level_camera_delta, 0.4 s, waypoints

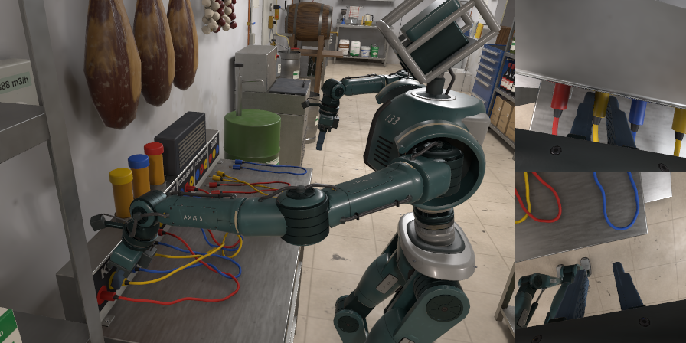R 242 507 1358, -14 99 2, 18 1 98, 32. L -282 580 688, -41 91 8, 19 0 98, 16. Base. Camera 647, 1 42 91, 100 -3 0

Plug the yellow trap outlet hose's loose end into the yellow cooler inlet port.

R499500499500501500500 L500498500500500501516 B500500500
